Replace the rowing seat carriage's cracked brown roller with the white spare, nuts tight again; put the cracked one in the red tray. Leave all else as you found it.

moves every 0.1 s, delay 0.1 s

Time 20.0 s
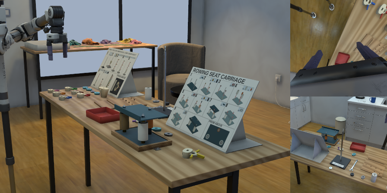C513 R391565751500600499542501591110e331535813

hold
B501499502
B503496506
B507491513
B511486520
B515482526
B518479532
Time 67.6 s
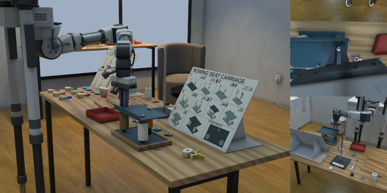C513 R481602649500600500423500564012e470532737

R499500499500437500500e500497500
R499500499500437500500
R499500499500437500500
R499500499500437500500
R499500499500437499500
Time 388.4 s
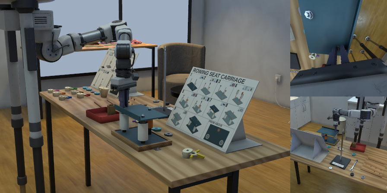C513 R481603649500600500428500431012e469529736

R500500500500563501500e502513501
R500500500500563501500
R500500500499562501500
R500500500499562500500
R500500500500562500500
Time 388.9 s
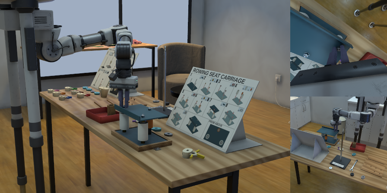C513 R481603649500600500411500546012e470535738

R500500500500562500500
R500500500500561501500
R500500500500561501500
R500500499500562500500
R500500499500562500500e501507500
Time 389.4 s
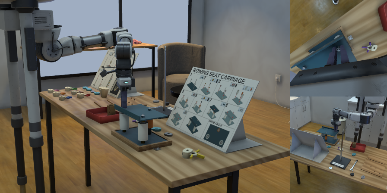C513 R481603649500600500503500600012e470537738

R500500499500561500500
R500500499500553500500
R500500499500543500510
R500500499500525500508
hold
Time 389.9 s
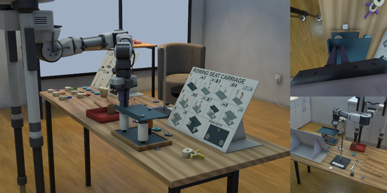C513 R481603649500600500579500561012e470539738

R500500500499501500500
hold
R500500500500500500500
hold
hold
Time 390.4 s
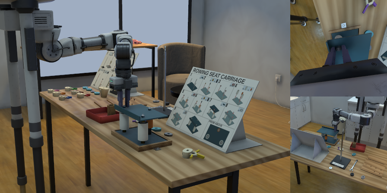C513 R481603649500600500584500555020e470540738

hold
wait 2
R500500500500475500500
R500500500500450500500
R500500500500439500500e500498500
R500500500500438500500
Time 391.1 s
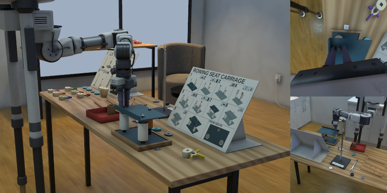C513 R481603649500600500560500580020e470539738

R500500500500438500500
R500500500500438500500
R500499500500438500500
R500500500500438500500
R500500500500438500500
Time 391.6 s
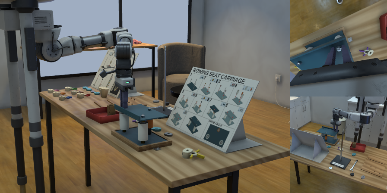C513 R481603649500600500454500589020e470536737

R500500500500438499500
R500500500500438499500
R500500500500439500500
R500500500500439500500
R500500500500438500500
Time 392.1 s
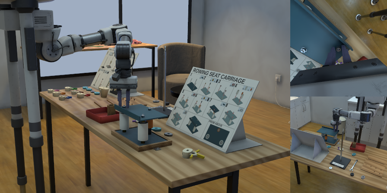C513 R481603649500600500401500486020e469531737

R499500500500438500500e499495499
R500500501500438500500
R500500500500438500500
R500500500501438500500
R500500500501438500500
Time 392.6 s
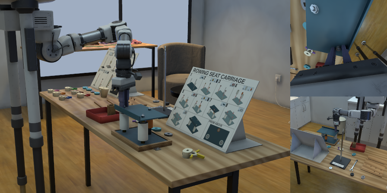C513 R481603649500600500470500405020e469527736

R500500500500438499500
R500500500500438499500
R500500500500440500500
R500500500500447500500
R500500500500457500488e499494498
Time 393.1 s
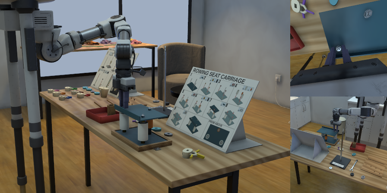C513 R481603649500600500571500430020e468521735

R500500500501475500500
hold
R500500500500499500500
hold
hold
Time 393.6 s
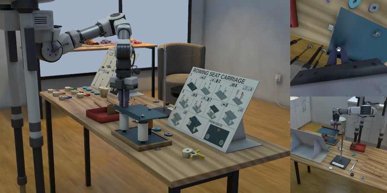C513 R481603649500600500589500455013e468520734

R500500500500524500494
R500500500500548500500
R500500500500559500500
R500500500500559500500
R500500500499559501500
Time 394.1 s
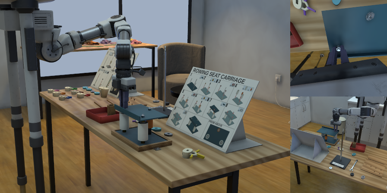C513 R481603649500600500543500410012e468524735

R500500500499560501500
R500500500500560500500e502513503
R500500500500559500500
R500500499500559501500
R500500499499560501500
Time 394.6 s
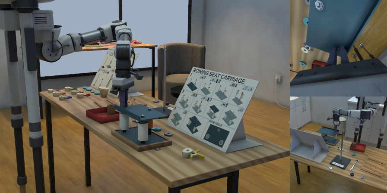C513 R481603649500600500450500413012e469529736

R500500499499560500500
R500500499499559500500
R500500499500559501500
R500500499500560501500
R500500499499560501500
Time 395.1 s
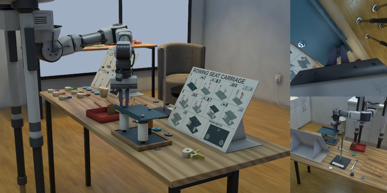C513 R481603649500600501401500514012e470533737

R500500499499559501500
R500500499500559500500e501510501
R499500499500558500500
R499500499500548501500
R499500499500537501500
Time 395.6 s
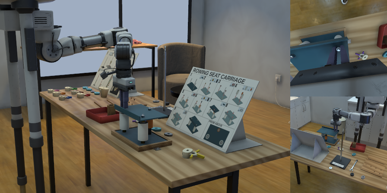C513 R481603649501600500455500589012e470537737

R499500499499527501500
R499500499499520500500
R499500499500517500500
R499500499500517500500
R499500499500517501500
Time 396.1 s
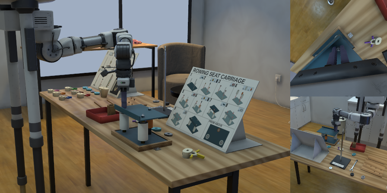C513 R481603649501600500503500600012e470538738

R499500499500516501500
R500500500500499500500
hold
hold
hold
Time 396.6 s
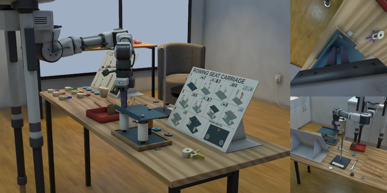C513 R481603649500600500515500599012e470538738

hold
R500500500500499500510
hold
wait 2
R500499500
R500489501
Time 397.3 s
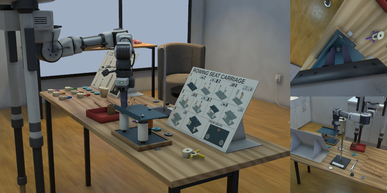C513 R481603649500600500514500599022e470538738

R500477503
R499477519500497500500
R499485538500494500500
R499493550500493500500
R498498553500492501500
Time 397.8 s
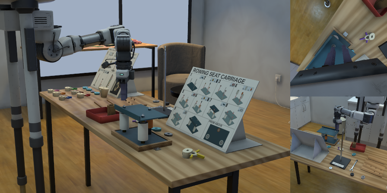C513 R481595659501600500508500600022e461533750

R498500554500492501500
R500500554500492500500
R503500554500493500500
R505500553500493500500
R508500553501492500500
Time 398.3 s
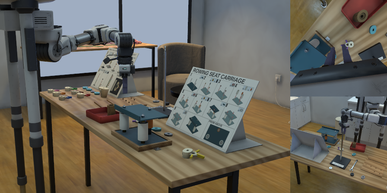C513 R481594685500600499496501600022e442535767

R511500553501491500503
R514501552500492500500
R516501551500492500505e473507511
R518500551501492500500
R520500550501492500507
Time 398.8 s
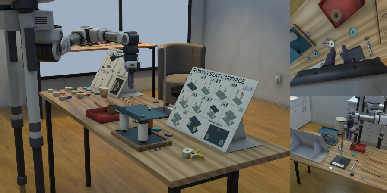C513 R487594713500600499481501598022e423537777

R521500550500492500500
R522500549500492500509
R522500549501492500500
R522501549501492500500
R521506549500492500500
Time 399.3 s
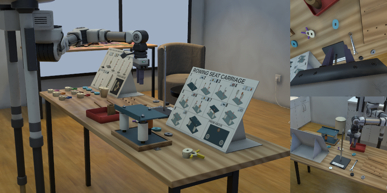C513 R499594742500600500466500594031e417538779

R520513547500491500500
R517526537501493500500
R513539526501497499503
R507548514500499499500
R503550505
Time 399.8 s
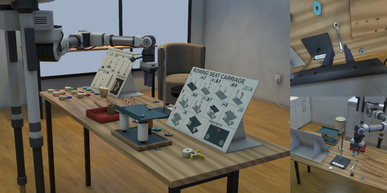C513 R506605761500600500456500590031e419544779

R501542499
R500531498
R500517499
hold
hold
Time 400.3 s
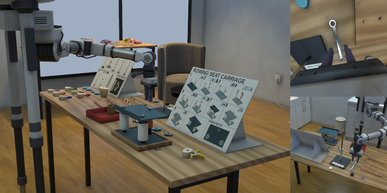C513 R507624763500600499455501589034e419553778

hold
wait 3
R500511500500500500497
R500520500500500500496
R500522500e502515498
R500517500
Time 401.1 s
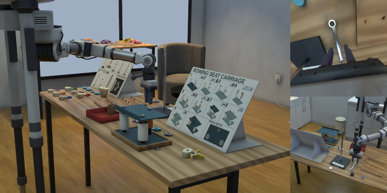C513 R507629763500600500455500589034e420557778

R500513500
R500510500
R500506500
hold
R500501500500500500470
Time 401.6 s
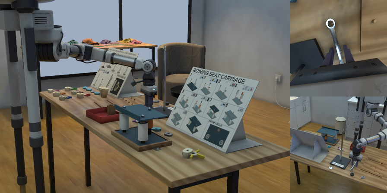C513 R507634763500600500455500589030e420559778

hold
hold
hold
hold
hold
hold
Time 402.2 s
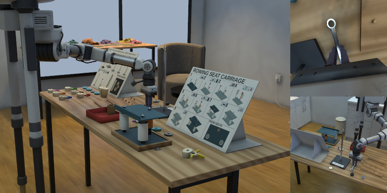C513 R507634763500600500455500589013e420559778

hold
R500488500
R500473500
R500457501
R500449500
R499446499
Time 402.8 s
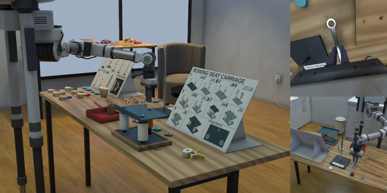C513 R507619763501600500455500589013e419551779

R497447497
R489451489500499500500
R481457480
R472472470500499500500e483487503
R468486463500499501500e484494503
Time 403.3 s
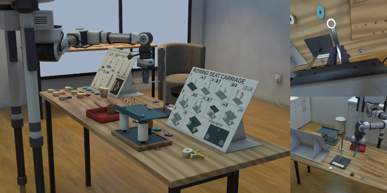C513 R500595754501600500454500589013e413539780

R472496456500499501500
R479499451500499500500
R489501447499498500500
R497500446
R504500446
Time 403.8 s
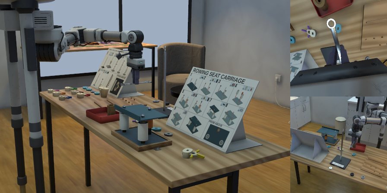C513 R491594732500600500452500588013e413538780

R508500446500499500500
R511500447500498500500
R513500447500498500500
R514500447
R514500447500499500500
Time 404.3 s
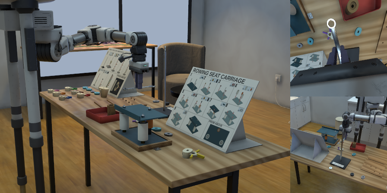C513 R497594700500600500450500586013e439535769

R514499448
R514499448499498499500
R514500448
R513500447500499500500
R514500447500499500500
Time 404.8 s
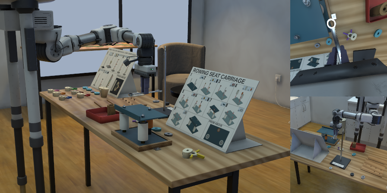C513 R503594676500600500448500585013e456534755

R514500447
R514500448500499499500
R513500448500498499500
R514500448
R514500448500499500500
